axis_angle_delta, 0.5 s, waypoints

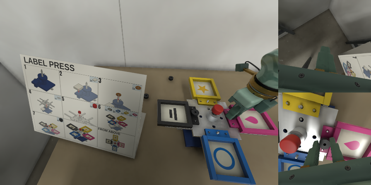R 412 -300 123, 0 0 -100, 42 -91 0, 25. L 302 519 188, 30 30 -90, 71 -70 1, 0. Base. Head 4 49. Camera 168 5 492, 65 4 -76, 7 -100 0

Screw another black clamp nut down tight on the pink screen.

right position: -0.1 0.0 0.1; rotation: 0.00 0.01 -1.00 63.8; gripper: 0.0
left position: 0.0 0.0 0.0; gripper: 0.0
base: 0.0 0.0 0.0
